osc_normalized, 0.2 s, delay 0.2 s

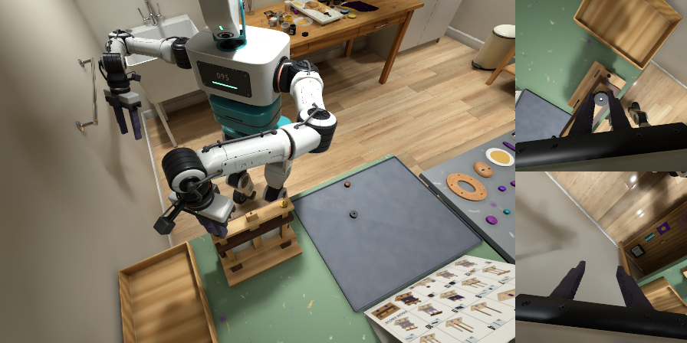R 374 -330 266, 35 0 -94, 0 100 0, 66. L 573 227 327, 0 0 -100, 8 -100 0, 27. Base. Camera 715 474 906, -49 -33 -81, -47 88 -8

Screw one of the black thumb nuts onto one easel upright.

[0.000, 0.000, 0.000, 0.000, 0.000, 0.000, -0.04, 0.002, 0.000, -0.001, 0.002, 0.000, -0.113, 0.34, 0.000, 0.000, 0.000]
